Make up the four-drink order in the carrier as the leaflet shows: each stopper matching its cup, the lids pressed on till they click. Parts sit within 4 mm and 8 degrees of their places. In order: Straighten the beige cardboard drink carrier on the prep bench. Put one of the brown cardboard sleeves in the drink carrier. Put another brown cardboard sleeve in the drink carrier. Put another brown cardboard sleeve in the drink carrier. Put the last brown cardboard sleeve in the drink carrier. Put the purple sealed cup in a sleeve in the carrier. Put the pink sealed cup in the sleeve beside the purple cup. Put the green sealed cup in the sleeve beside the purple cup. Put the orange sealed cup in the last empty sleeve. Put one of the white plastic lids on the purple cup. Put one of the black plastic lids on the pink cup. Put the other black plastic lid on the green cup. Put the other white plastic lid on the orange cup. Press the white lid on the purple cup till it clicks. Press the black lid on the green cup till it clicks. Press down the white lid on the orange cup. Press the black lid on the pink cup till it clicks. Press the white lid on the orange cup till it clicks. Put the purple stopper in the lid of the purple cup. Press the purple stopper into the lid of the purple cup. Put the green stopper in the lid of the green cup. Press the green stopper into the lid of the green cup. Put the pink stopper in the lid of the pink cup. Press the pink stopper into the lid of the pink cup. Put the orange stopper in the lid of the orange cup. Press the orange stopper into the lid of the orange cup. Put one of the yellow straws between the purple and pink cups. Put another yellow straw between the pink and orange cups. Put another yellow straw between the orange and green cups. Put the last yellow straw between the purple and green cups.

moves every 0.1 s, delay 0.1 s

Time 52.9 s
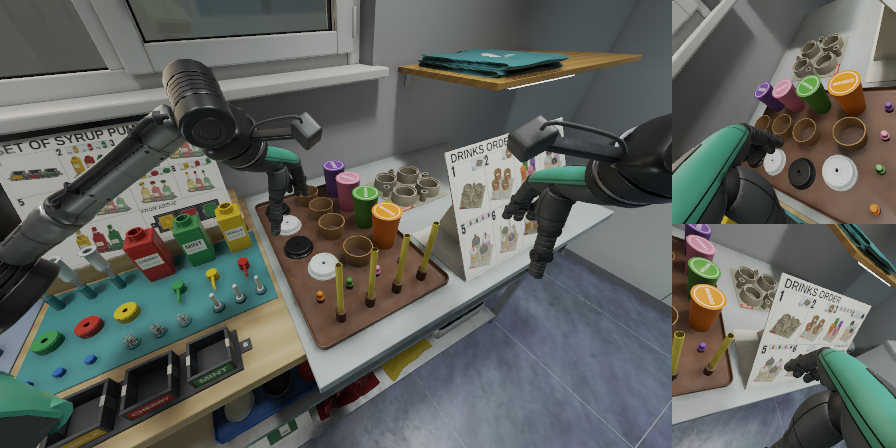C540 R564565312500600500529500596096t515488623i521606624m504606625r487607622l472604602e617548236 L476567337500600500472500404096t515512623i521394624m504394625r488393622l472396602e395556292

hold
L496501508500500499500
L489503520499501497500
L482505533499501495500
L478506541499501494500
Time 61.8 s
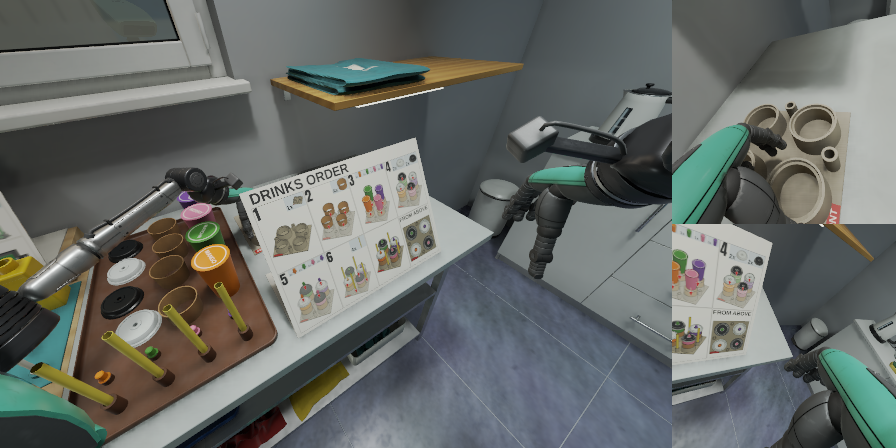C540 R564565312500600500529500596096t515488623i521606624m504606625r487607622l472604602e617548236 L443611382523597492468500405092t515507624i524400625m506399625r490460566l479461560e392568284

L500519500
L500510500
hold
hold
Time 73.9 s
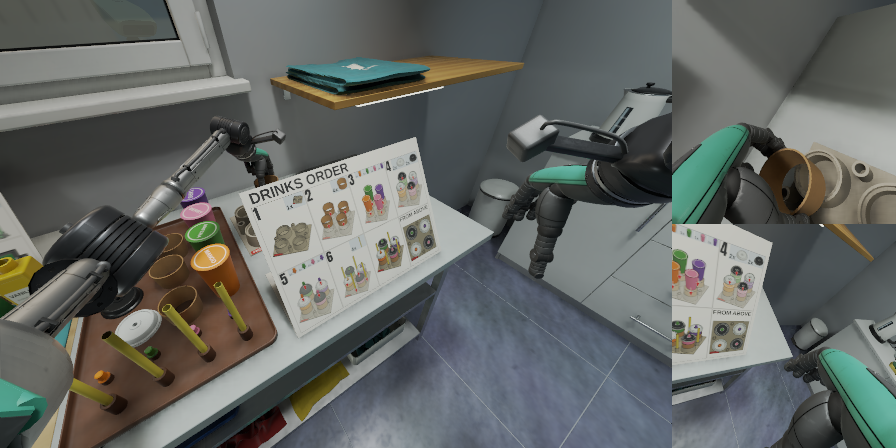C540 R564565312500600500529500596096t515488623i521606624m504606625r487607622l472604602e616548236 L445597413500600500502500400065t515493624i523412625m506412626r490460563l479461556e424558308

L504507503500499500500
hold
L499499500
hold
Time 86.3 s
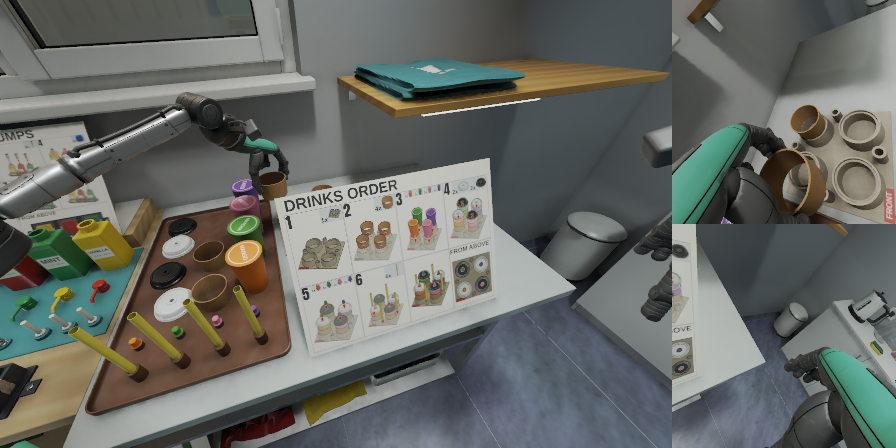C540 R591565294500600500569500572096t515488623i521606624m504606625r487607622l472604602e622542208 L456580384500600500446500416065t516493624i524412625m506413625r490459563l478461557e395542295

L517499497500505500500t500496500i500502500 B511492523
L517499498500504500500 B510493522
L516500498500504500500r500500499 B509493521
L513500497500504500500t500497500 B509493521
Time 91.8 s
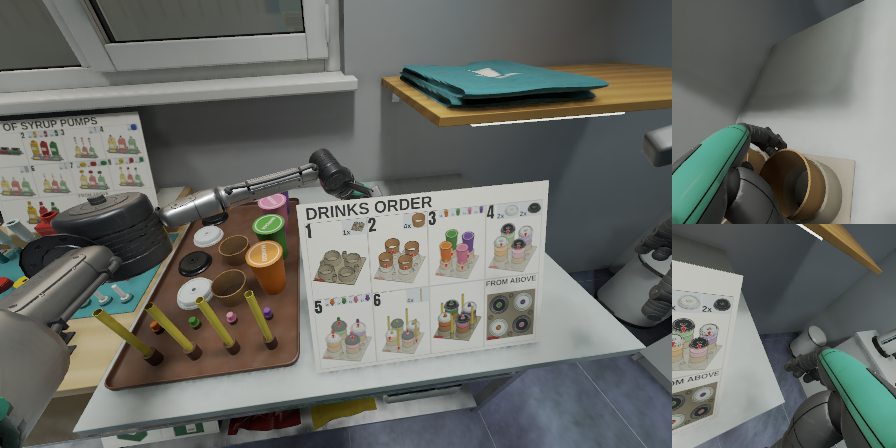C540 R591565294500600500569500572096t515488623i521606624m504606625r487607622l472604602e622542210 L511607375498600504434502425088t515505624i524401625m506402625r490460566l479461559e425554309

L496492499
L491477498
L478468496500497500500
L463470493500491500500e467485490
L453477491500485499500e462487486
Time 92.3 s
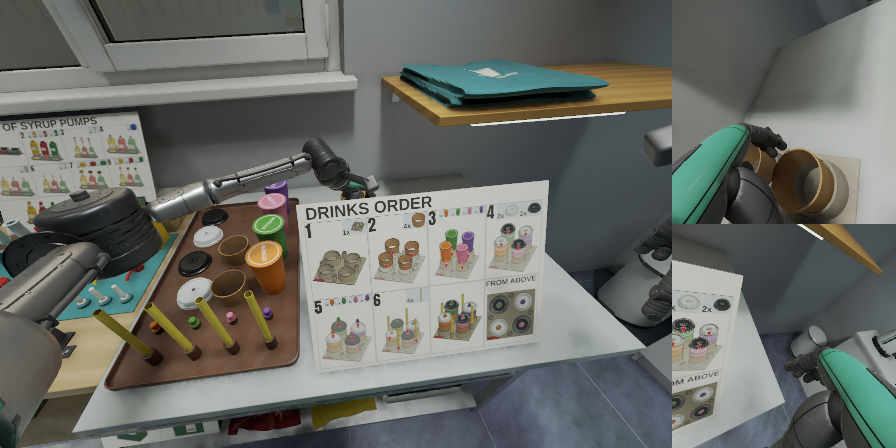C540 R591565294500600500569500572096t515488623i521606624m504606625r487607622l472604602e622542210 L507599375498600504435502424088t515505624i524401625m506402625r490460566l479461559e421551308

L454481492500482499500e465489485
L458487492499481499500
L462489493499481500500
L464489494499481500500
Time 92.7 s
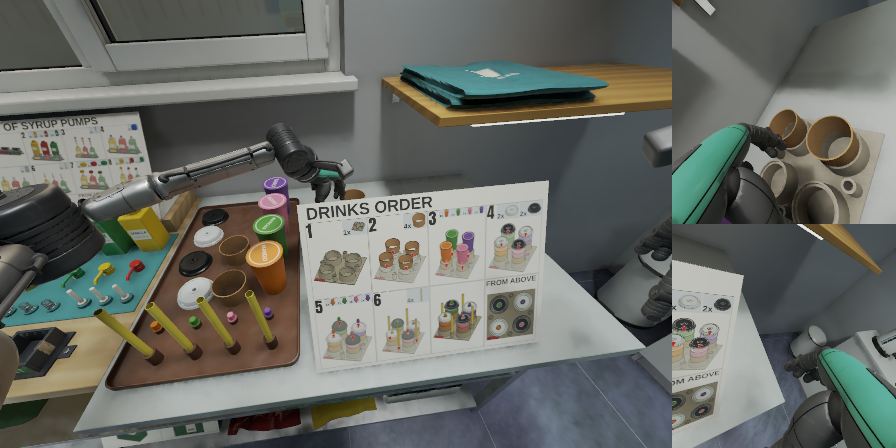C540 R591565294500600500569500572096t515488623i521606624m504606625r487607622l472604602e623542210 L489591371498600504455503411088t515505624i524401625m506402625r490460566l479461559e407547303

L465489494499480500500
L466490494499480500500
L467492493499481500500
L468493494499481499500
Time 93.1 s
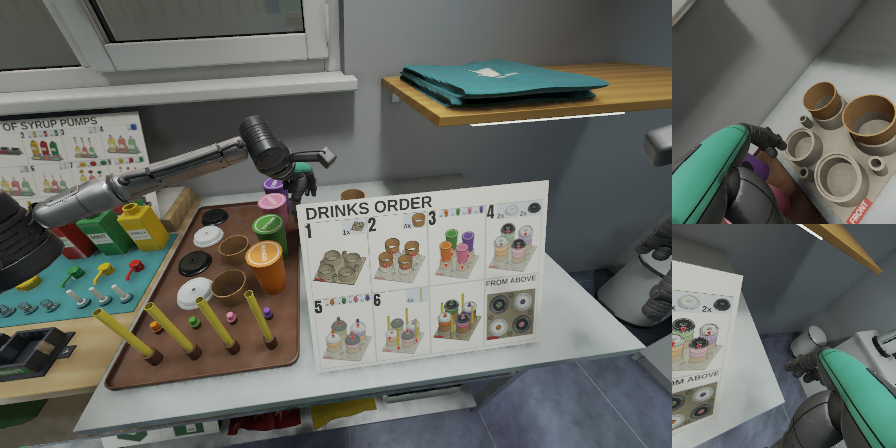C540 R591565294500600500569500572096t515488623i521606624m504606625r487607622l472604602e622542210 L475587369498600503481502402088t515505624i524401625m506402625r490460566l479461559e399545298

L468494494499481499500
L468495494499481500500
L467498494499481500500
L465500493499480500500e488495488
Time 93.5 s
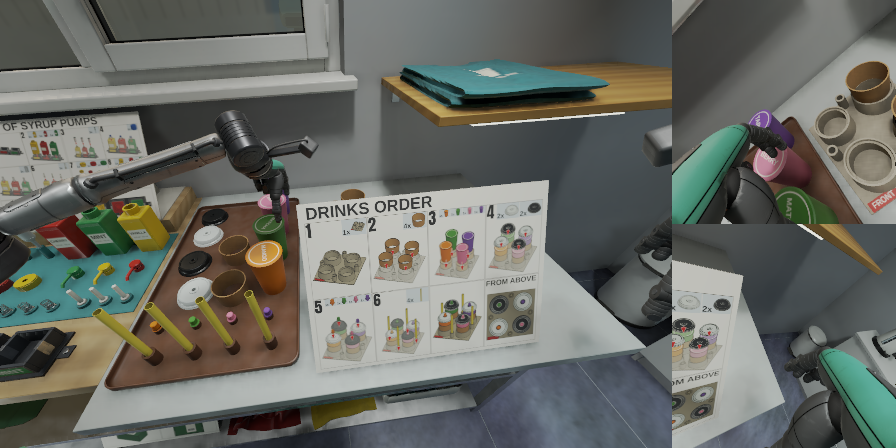C540 R591565293500600500569500572096t515488623i521606624m504606625r487607622l472604602e622542210 L462585367499600501508502400088t515505624i524401625m506402625r490460566l479461559e393544293

L464501493499480499500e486494486
L461504493500481499500
L457510492499481500500
L458521492499484500500
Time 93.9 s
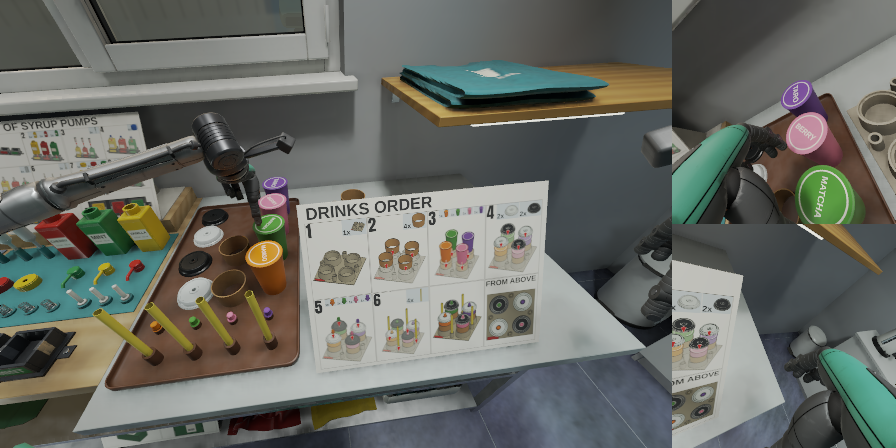C540 R591565294500600500569500572096t515488623i521606624m504606625r487607622l472604602e622542210 L447585364500600501535501406088t515505624i524401625m506402625r490460566l479461559e388542288

L465535494500489500500
L473544495500494500500
L479543497
L486532498500499501500
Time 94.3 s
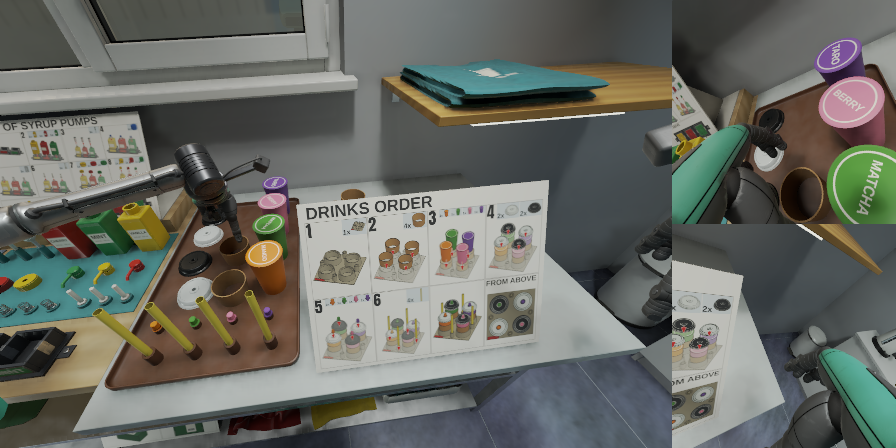C540 R591565294500600500569500572096t515488623i521606624m504606625r487607622l472604602e622542210 L432598362501600500551500414088t515505624i524401625m506402625r490460566l479461559e383544281

L494515499
L499503499500500500500
hold
hold
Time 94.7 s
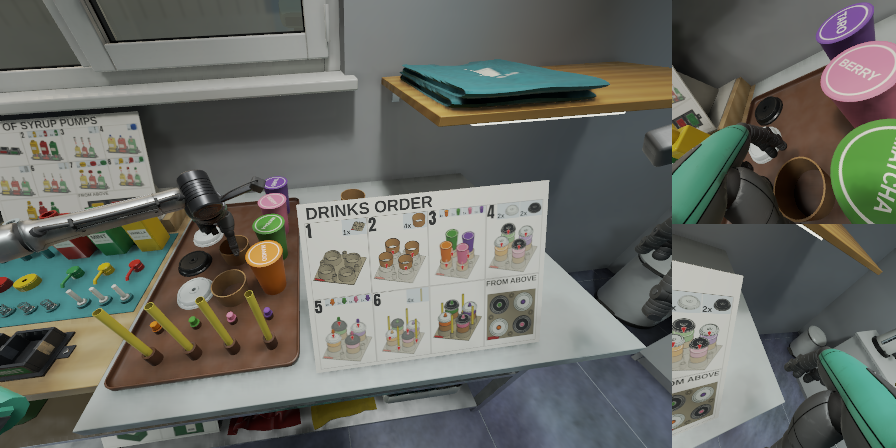C540 R591565293500600500569500572096t515488623i521606624m504606625r487607622l472604602e622542210 L428606361500600500552500414088t515505624i524401625m506402625r490460566l479461559e382545279

L500510501
L500520501
L500523500
L499516500
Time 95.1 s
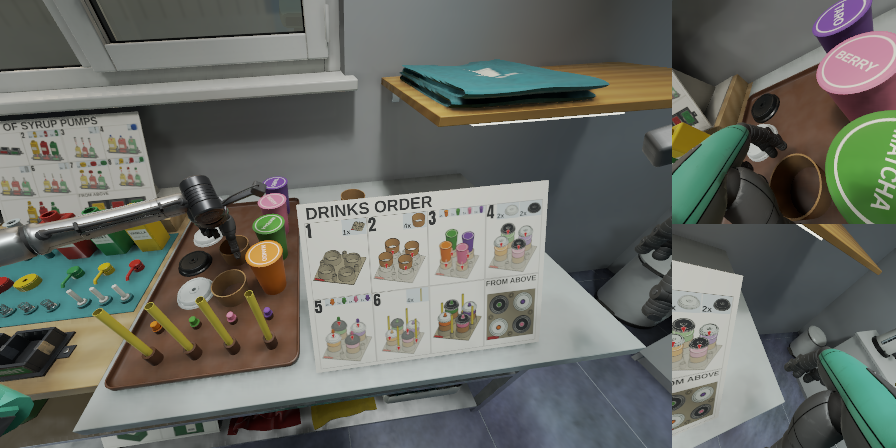C540 R591565294500600500569500572096t515488623i521606624m504606625r487607622l472604602e622542210 L428610361500600500552500414088t515505624i524401625m506402625r490460566l479461559e382546280

L500508500
hold
hold
L500500500
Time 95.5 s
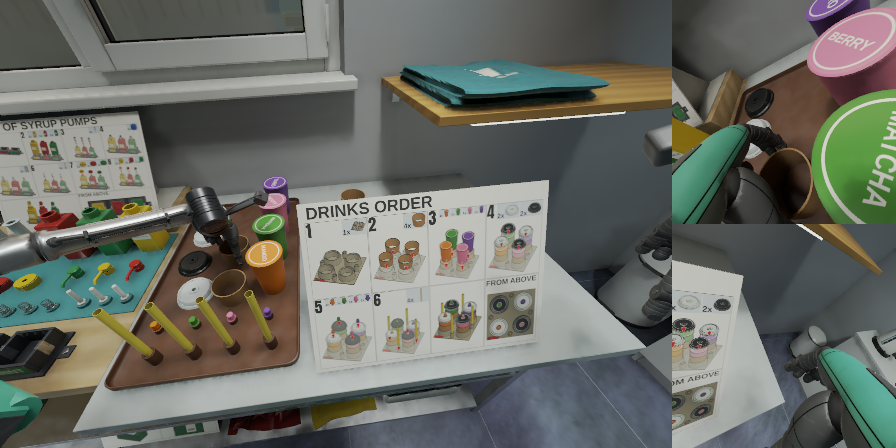C540 R591565293500600500569500572096t515488623i521606624m504606625r487607622l472604602e622542210 L428615361500600500552500414088t515505624i524401625m506402625r490460566l479461559e382547280

Lt500495500i500504500m500503500
Lt500489500i500509500m500508500
Lt500497500i500505500m500503500
Lt500495500i500502500m500503500r500500499l500500499
Lt500496500i500503500m500502500r499500500l500501500
Lt500494500i500506500m500505500
Lm500505500r500500501l500500501
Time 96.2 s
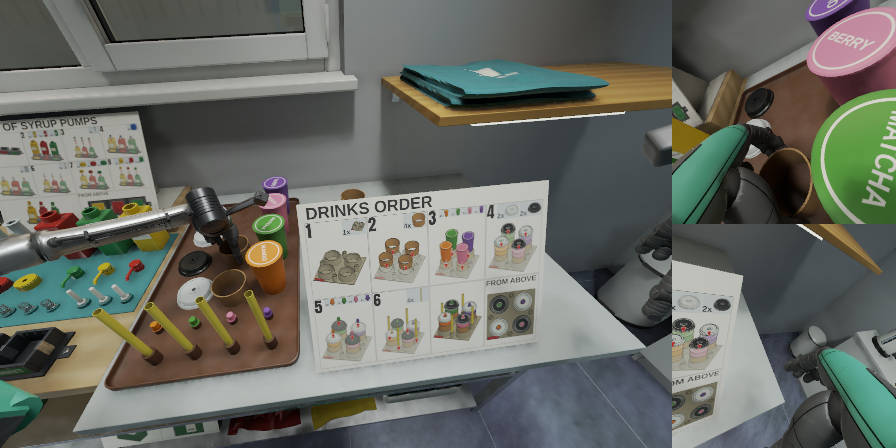C540 R591565293500600500569500572096t515488623i521606624m504606625r487607622l472604602e622542210 L428615361500600500552500414072t515496624i524409625m506408625r490460565l478461559e382547280

Li500501500m501500500
L500497500t500495500i500501500m501500500r500499499l501499499
L501483500r500500498l501500498
L501465501i500503500m500501500r500500497l500500497
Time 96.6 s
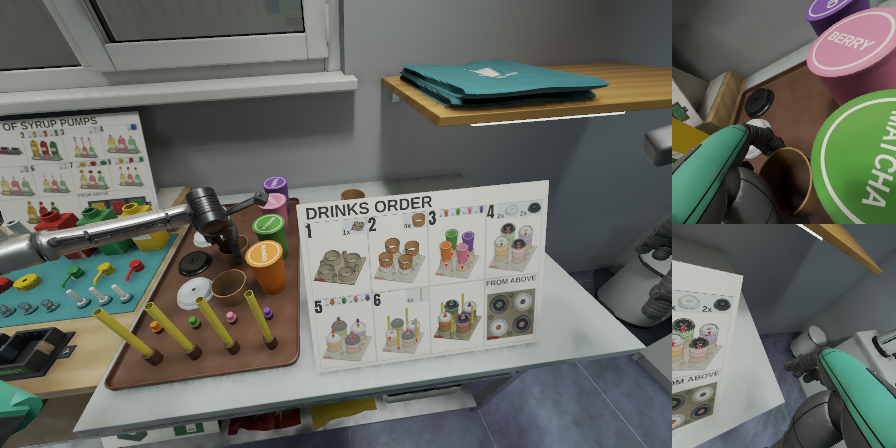C540 R591565293500600500569500572096t515488623i521606624m504606625r487607622l472604602e622542210 L428614361500600500552500414068t515494624i524411625m507410625r490460566l478461560e382547280

L503451502m499502500r500500497l500500498
L504445502
L507442504e503487506
L511445507500502500500
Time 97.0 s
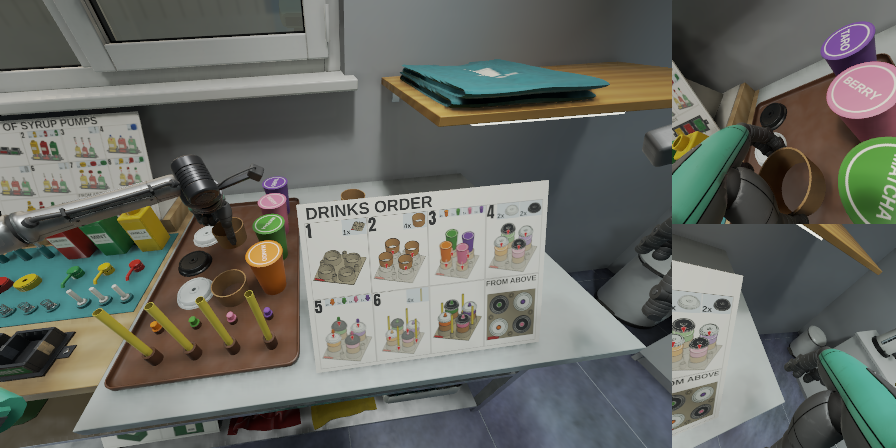C540 R591565293501600500569500572096t515488623i521606624m504606625r487607622l472604602e622542210 L429597362500600500552500414066t515493624i524411625m506411625r490460563l479461557e382544279

L521459515500508500500
L531476521499514500500
L535487524500518500500
L533494523500519500500
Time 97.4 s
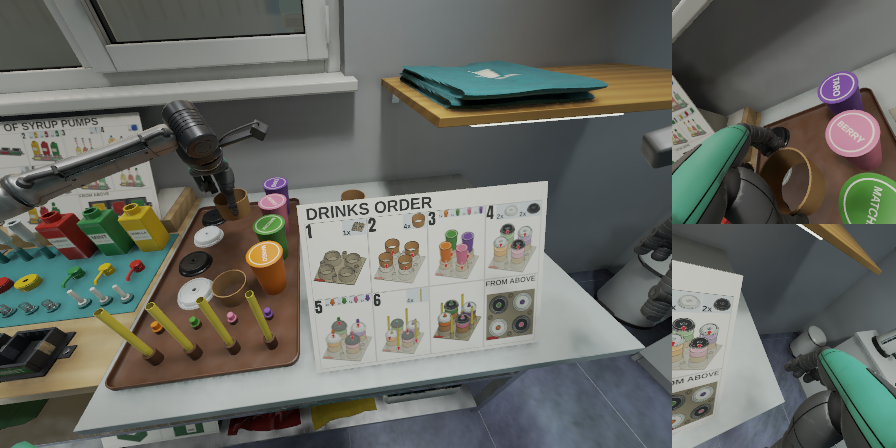C540 R591565294501600500569499572096t515488623i521606624m504606625r487607622l472604602e622542210 L437580368500600500543500410066t515493624i524412625m506411625r490460562l479461557e386541286

L529498521501520500500
L527499519501520500500
L526499518501520499500
L525500518500519499500
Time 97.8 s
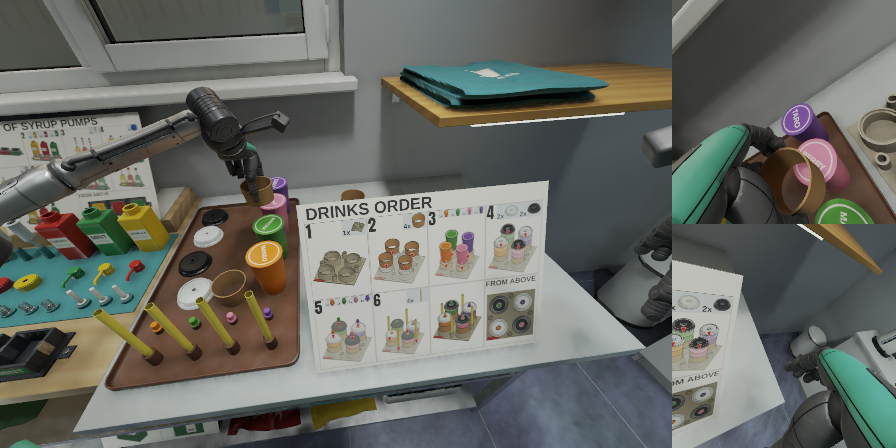C540 R591565294501600500569500572096t515488623i521606624m504606625r487607622l472604602e622542210 L450578376500600500516500401066t515492624i524412625m506411625r490460562l479461557e393542293

L525500518500519500500
L525501518501520500500
L526501518501520499500
L527503519501519499500
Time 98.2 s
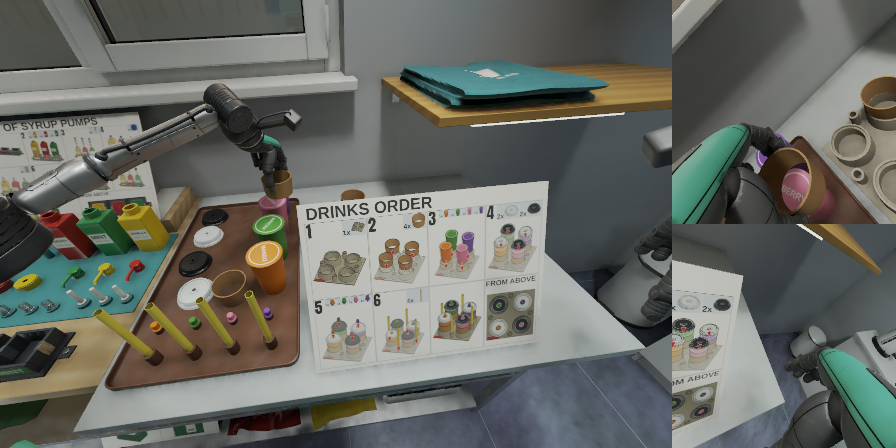C540 R591565294501600500569500572096t515488623i521606624m504606625r487607622l472604602e622542210 L461578384500600500488499401066t515492624i524412625m506411625r490460562l479461557e399543298

L530508520501519500500e524502515
L531517521501518500500e528502517
L529530520500514500500e528510513
L525543518500510499500e528516512
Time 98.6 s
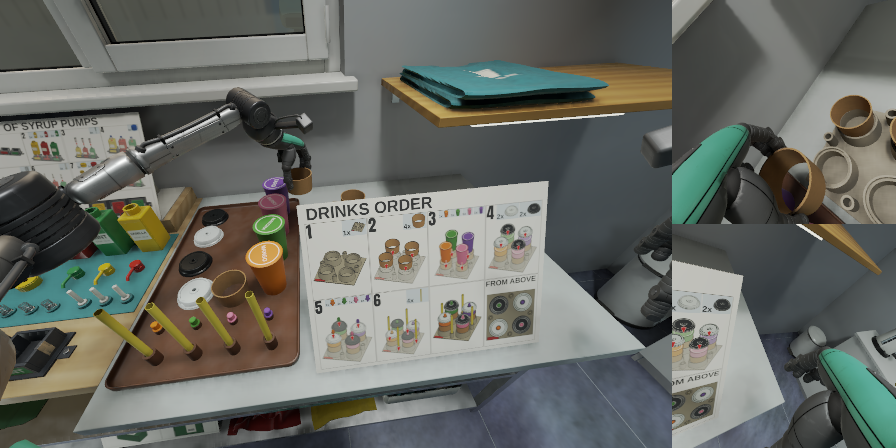C540 R591565294501600500569499572096t515488623i521606624m504606625r487607622l472604602e622542210 L473582392500600500462500407066t515492624i524412625m506411625r490460562l479461557e410544305

L520546513500506499500
L514540510
L507524505
hold
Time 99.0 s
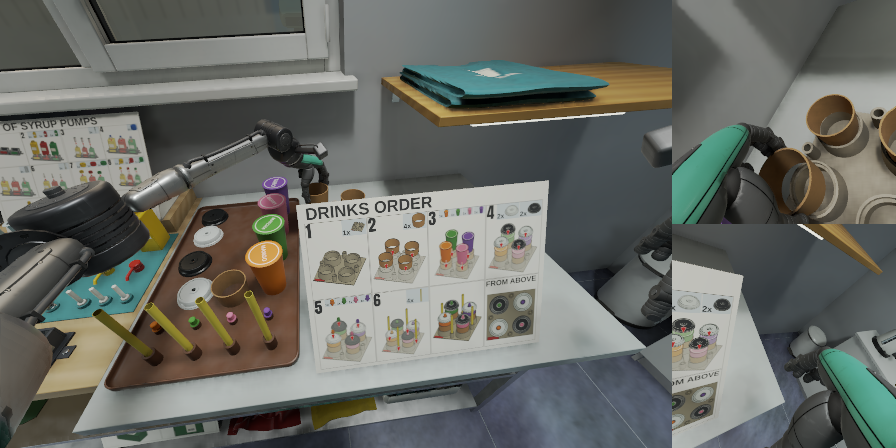C540 R591565294501600500569500572096t515488623i521606624m504606625r487607622l472604602e622542210 L481598397500600499453499412066t515492624i524412625m506411625r490460562l479461557e420550308

hold
hold
L500500500
hold
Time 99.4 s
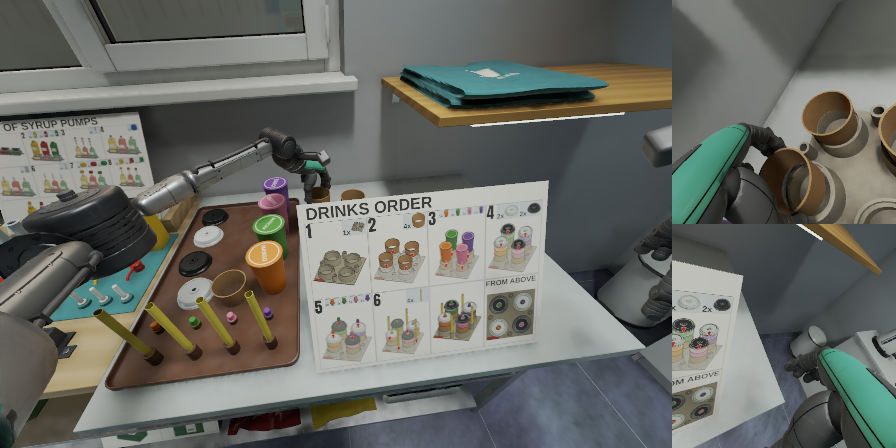C540 R591565294501600500569499572096t515488623i521606624m504606625r487607622l472604602e622542210 L482601398500600500453500412066t515492624i524412625m506411625r490460562l479461557e421551308

L501504500501500501500
L500511499501500502500
L500515498501500502500
L500513499
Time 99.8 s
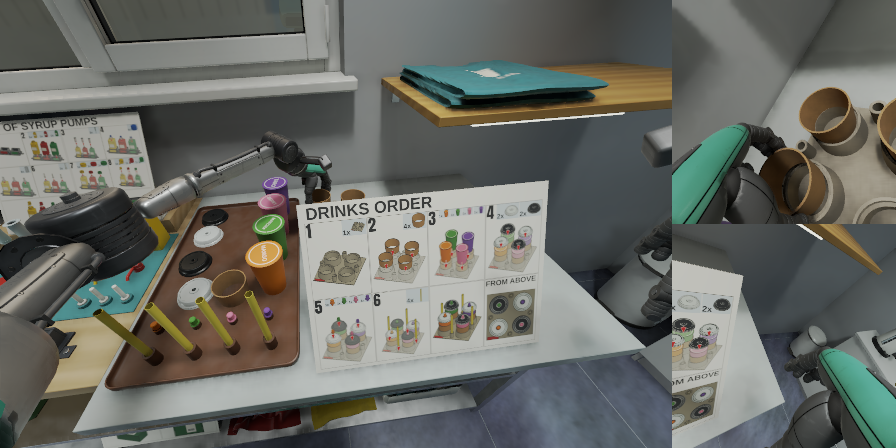C540 R591565294500600500569500572096t515488623i521606624m504606625r487607622l472604602e622542210 L482604398499600501453500412066t515492624i524412625m506411625r490460562l479461557e421552308

L500508500
hold
hold
Lt501496501i499504501m501502500l500500499
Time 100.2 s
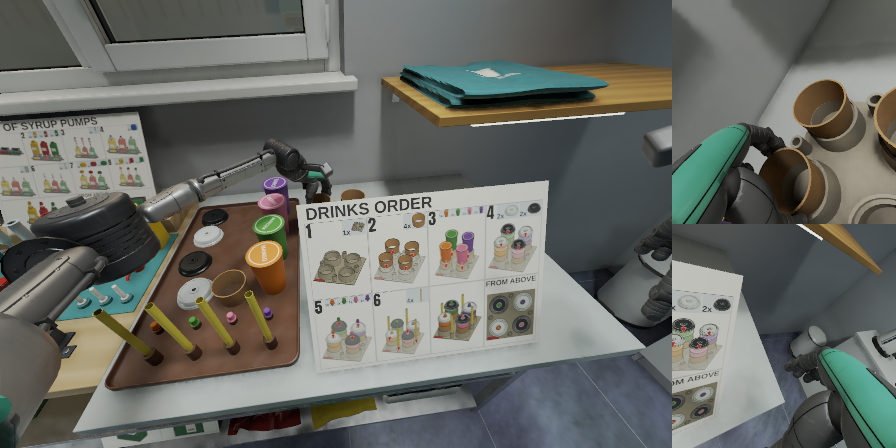C540 R591565294500600500569500572096t515488623i521606624m504606625r487607622l472604602e622542210 L482607398498600501453500412066t515492624i524412625m506412625r490460562l479461557e421553308

hold
Lt501498500i500502500m500501500
Lt500500499i500500499m499500500l500500501
Lt500501499i500498499m499498500
Lt500502500i500498500m500497500
Lt500502500i500497500m500497500
Lt500503500i500497500m500497500
Lt500509500i500493500m500492500r500500502l501500501
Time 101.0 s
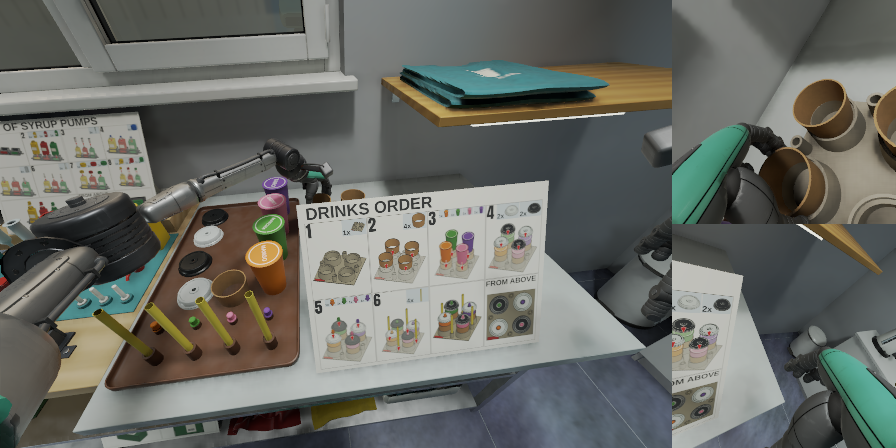C540 R591565294500600500569500572096t515488623i521606624m504606625r487607622l472604602e622542210 L482607398498600501453500412070t515495624i524409625m506409625r490460562l478460557e421553308

Lt500510500i500493500m500492500
Lm500495500r500500502l500500502
Lr500500502
hold
hold
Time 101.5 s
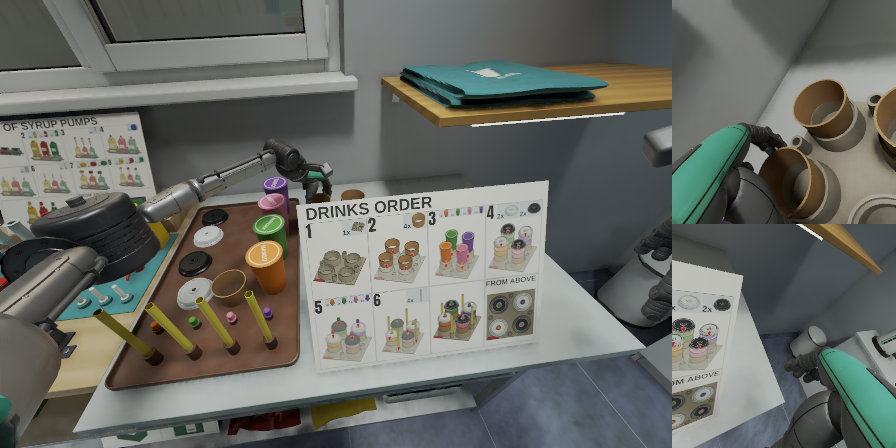C540 R591565294500600500569500572096t515488623i521606624m504606625r487607622l472604602e622542210 L482607398498600501453500412088t515505624i524402625m506401625r490460565l478461559e421553308

L498492497
L495477493
L489465484501498500500
L481462472500494500500
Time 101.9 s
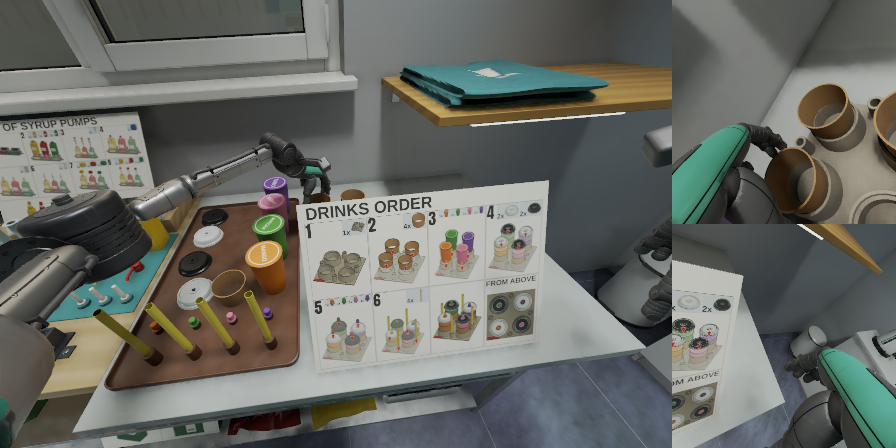C540 R591565294500600500569500572096t515488623i521606624m504606625r487607622l472604602e622542210 L481601396498600501453500412088t515505624i524402625m506401625r490460566l478461559e419552307

L474465464500488500500e458484481
L472468461500484500500
L474475462499482500500
L476484464499481499500
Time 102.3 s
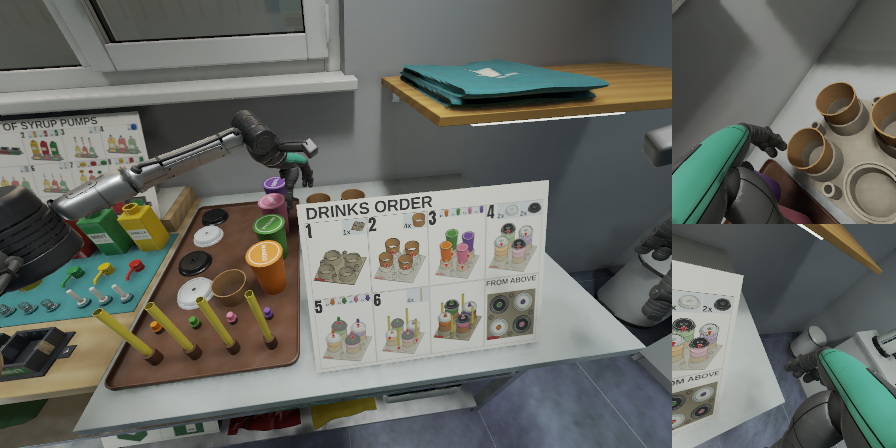C540 R591565293500600500569500572096t515488623i521606624m504606625r487607622l472604602e623542210 L471587382499600502470502405088t515505624i524402625m506401625r490460566l478461559e403546301

L477492466499480499500
L477498468499480500500
L478499469499480500500
L479500469499480500500
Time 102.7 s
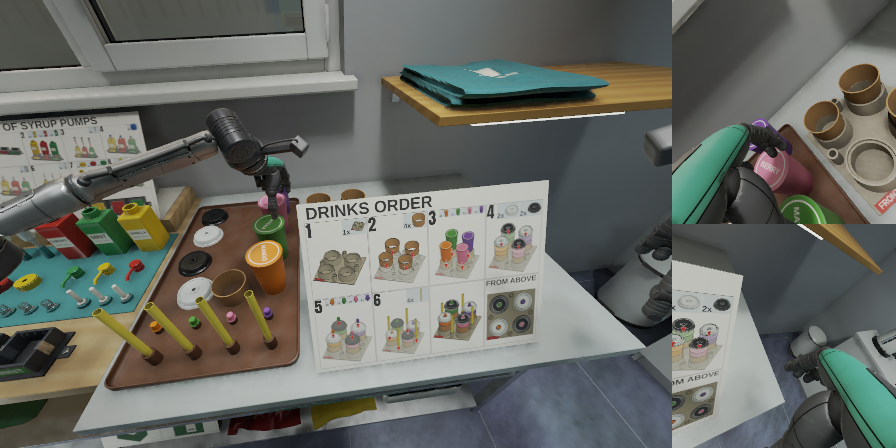C540 R591565293500600500569500572096t515488623i521606624m504606625r487607622l472604602e622542210 L461584368499600502497502400088t515505624i524402625m506401625r490460566l478461559e393544293

L479500469499480500500
L478501469498481500500
L477502468499481500500
L477502466499480500500
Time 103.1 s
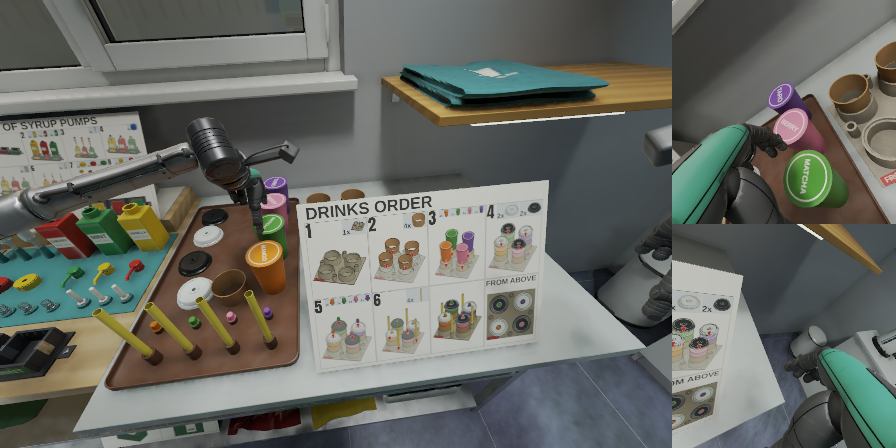C540 R591565293500600500569500572096t515488623i521606624m504606625r487607622l472604602e622542210 L452584356500600501524501403088t515505624i524402625m506401625r490460566l478461559e386543286

L475505463499480500500
L472509460499481500500
L474521463499484500500
L478536470499489500500
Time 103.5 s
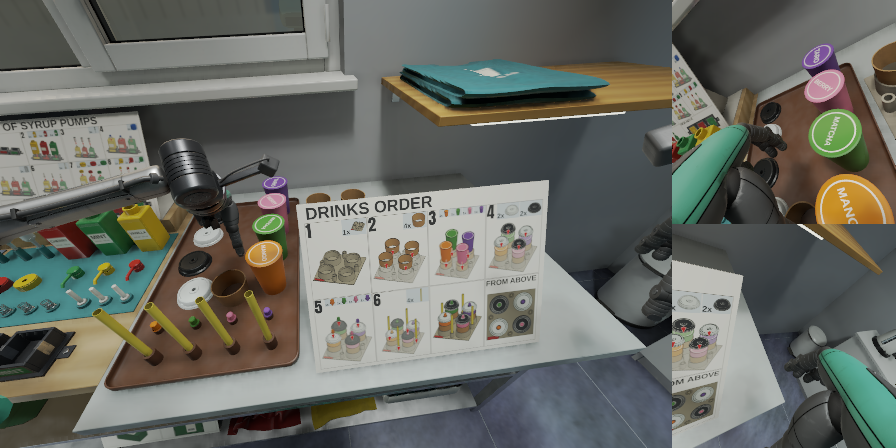C540 R591565293500600500569500572096t515488623i521606624m504606625r487607622l472604602e622542210 L441587341500600501549501413088t515505624i524402625m506401625r490460566l478461559e380542277

L484545478499494500500
L489545485
L494533490
L497516495
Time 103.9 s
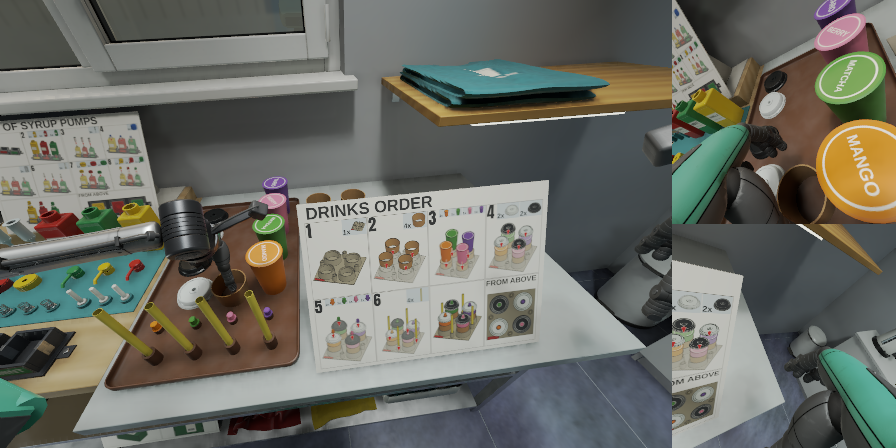C540 R591565293500600500569500572096t515488623i521606624m504606625r487607622l472604602e622542210 L435604332500600500556500417088t515505624i524402625m506401625r490460566l478461559e376541269

hold
hold
L499511500
L498521500
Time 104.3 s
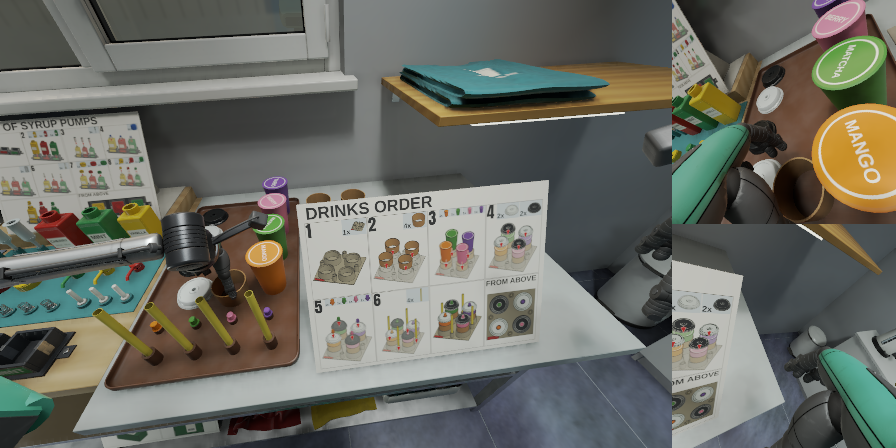C540 R591565293500600500569500572096t515488623i521606624m504606625r487607622l472604602e622542210 L435606332500600500556500417088t515505624i524402625m506401625r490460566l478461559e376542269

L498522500
L500515500
L500508499
L500503499
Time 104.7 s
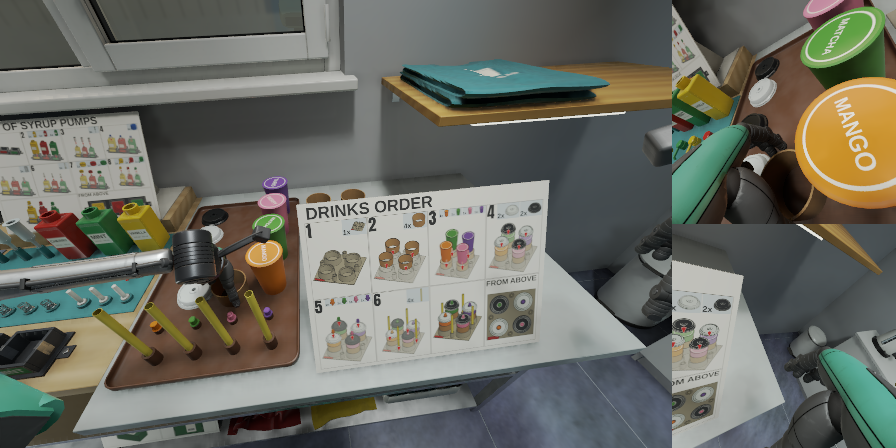C540 R591565293501600500569500572096t515488623i521606624m504606625r487607622l472604602e622542210 L435614331500600500555500417088t515505624i524402625m506401625r490460566l478461559e376543270

L500500500
hold
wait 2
Lt500492501i500507501m500505500
Lt500487501i500512501m500511500
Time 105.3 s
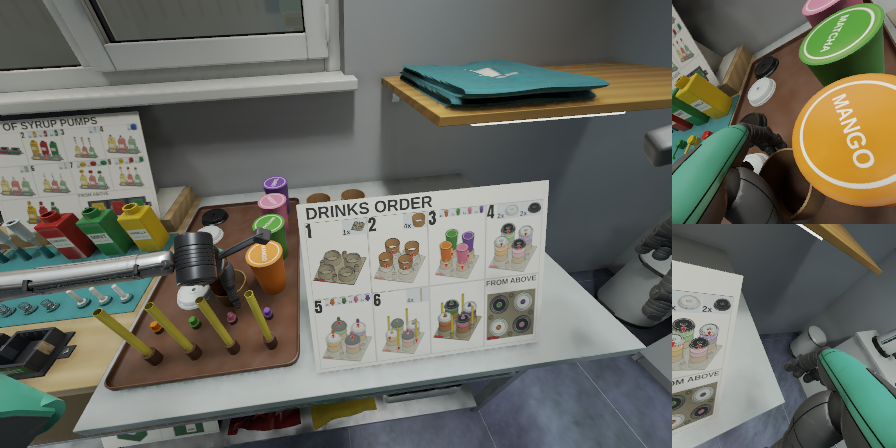C540 R591565293500600500569500572096t515488623i521606624m504606625r487607622l472604602e622542210 L434615331500600500555500417088t515505624i524402625m506402625r490460566l478461559e376543270

Lt500492500i500506500m500512500
Lt500496500i500503500m500505500
Lt500501500i500499500
Lt500497500i500501500r500500499l501500499
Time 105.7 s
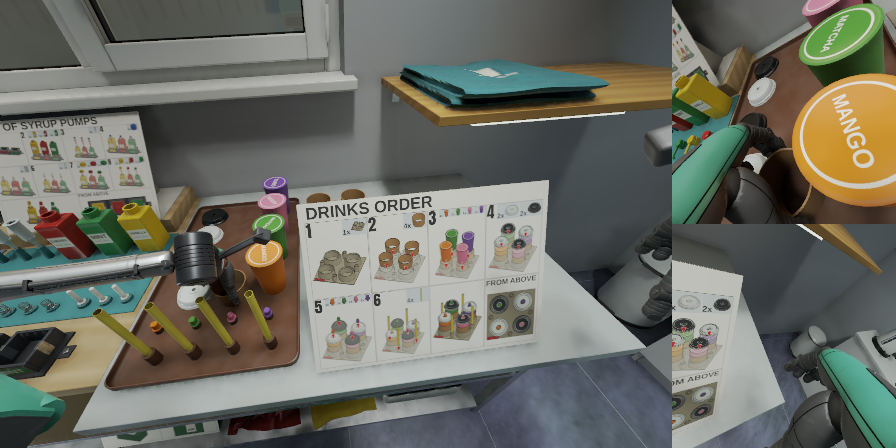C540 R591565293500600500569500572096t515488623i521606624m504606625r487607622l472604602e622542210 L435615331500600500555500417069t515495624i524411626m506412626r490460566l478461559e376543270

L500491500m500501500r500500498
L500475500l501500498
L501459501i500502500m500503500r500499498l500500498
L503448502t500498500
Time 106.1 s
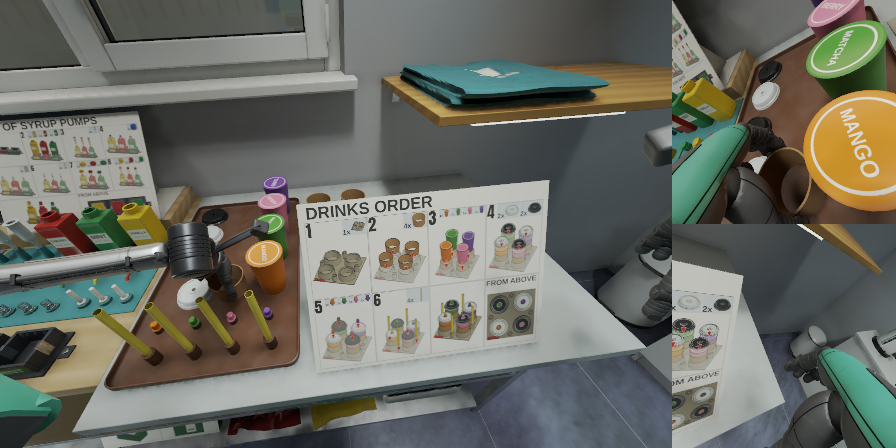C540 R591565293501600500569500572096t515488623i521606624m504606625r487607622l472604602e622542210 L435608331500600500556500417068t515494624i524411625m506412626r490460564l479460557e376542269

L504444503t500497500
L505443503i500502500r500500499
L511451508500504500500
L522465517500509500500e510499524
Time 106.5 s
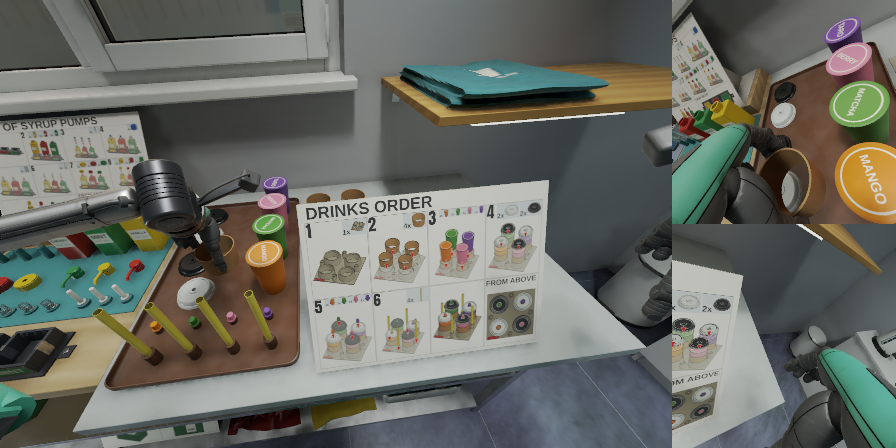C540 R591565293501600500569500572096t515488623i521606624m504606625r487607622l472604602e622542210 L436586333500600501555500417067t515494624i524412625m506413626r490459562l479461556e376539269

L529481524499515500500
L530491526500518500500
L527497523500519500500
L524498520501519500500
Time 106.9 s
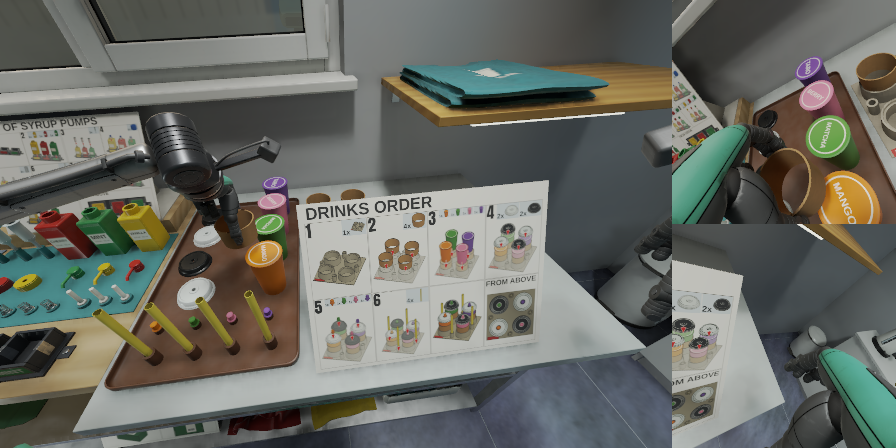C540 R591565294501600500569500572096t515488623i521606624m504606625r487607622l472604602e622542210 L448579342500600500536500407066t515494624i524412625m506413626r490459562l479461556e380540278

L523499518501519500500
L522499518501519500500
L522500518500519500500
L521500518500519499500
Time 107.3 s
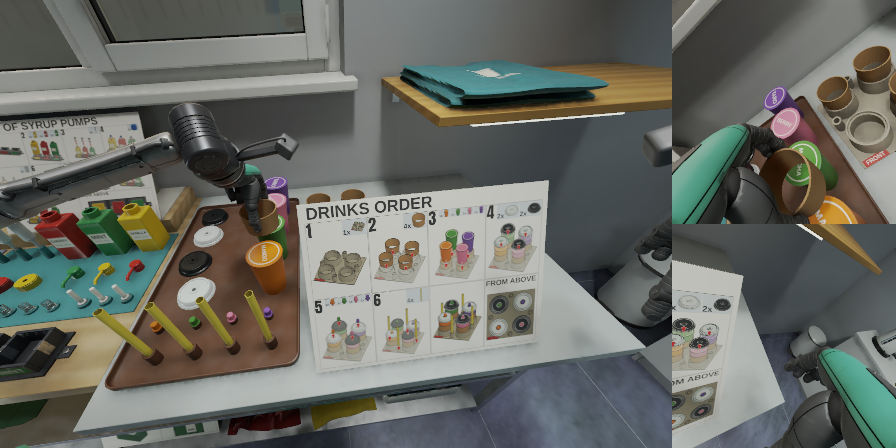C540 R591565294501600500569499572096t515488623i521606624m504606625r487607622l472604602e622542210 L457578350499600500510500401066t515494624i524412625m506413626r490459562l479461556e385541284

L521500518501519499500
L521500518501519499500
L522501518500519500500
L523501519500519500500
